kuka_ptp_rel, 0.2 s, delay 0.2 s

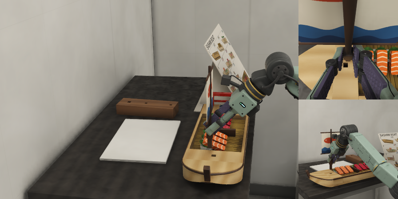R joints -108 86 56 102 82 81 6, 604 417 141, 70 -1 -72, -2 -100 0, 17. Torso joints 600. Base. Camera 481 1581 652, 23 -91 -34, -97 -23 -5

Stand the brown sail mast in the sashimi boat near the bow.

PTP_REL {A1 -0.15, A2 -0.25, A3 0.16, A4 0.14, A5 0.12, A6 -0.10, A7 0.13}
GRIP(8.1)
